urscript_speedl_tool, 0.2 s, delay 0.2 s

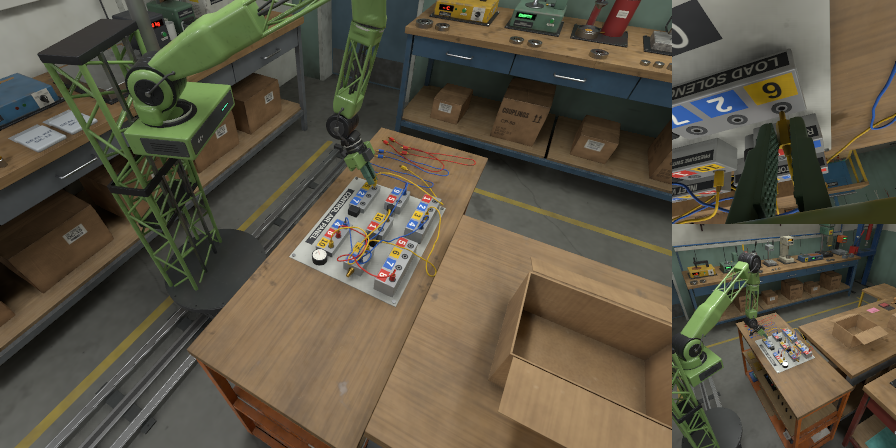R 132 832 981, 47 83 -30, 53 0 85, 13. Base. Camera 883, 0 73 68, 100 0 0

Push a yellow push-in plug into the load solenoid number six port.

speedl(in_tool([0.029, 0.002, 0.042, 0.00, 0.00, 0.00]), a=5)
rq_move(255)
set_base([0.000, 0.000, 0.00])
